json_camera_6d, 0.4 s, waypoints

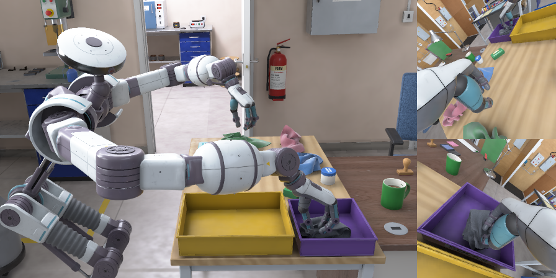R 326 262 1235, 3 93 37, 100 0 -9, 13, tips 21 41 153, 30 75 155, 6 75 155. L 146 -62 1747, 3 93 37, -75 -22 62, 24, tips 22 -36 153, 30 -80 155, 6 -80 155. Base. Camera 757, -3 -93 -37
{"right": {"position": [0.326, 0.262, 1.235], "rotation": [0.085, -0.372, 0.924, 0.996, 0.000, -0.092], "gripper": 0.013, "thumb": [0.021, 0.041, 0.153], "index": [0.030, 0.075, 0.155], "middle": [0.006, 0.075, 0.155]}, "left": {"position": [0.146, -0.062, 1.747], "rotation": [-0.657, 0.300, -0.692, -0.754, -0.222, 0.619], "gripper": 0.024, "thumb": [0.022, -0.036, 0.153], "index": [0.030, -0.080, 0.155], "middle": [0.006, -0.080, 0.155]}, "base": [0.000, 0.000, 0.000]}

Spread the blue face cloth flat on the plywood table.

{"right": {"position": [0.321, 0.221, 1.221], "rotation": [0.068, -0.371, 0.926, 0.997, -0.007, -0.076], "gripper": 0.042, "thumb": [0.021, 0.027, 0.154], "index": [0.030, 0.090, 0.155], "middle": [0.006, 0.088, 0.155]}, "left": {"position": [0.146, -0.062, 1.747], "rotation": [-0.657, 0.300, -0.692, -0.754, -0.222, 0.619], "gripper": 0.024, "thumb": [0.022, -0.036, 0.153], "index": [0.030, -0.080, 0.155], "middle": [0.006, -0.081, 0.155]}, "base": [0.000, 0.000, 0.000]}
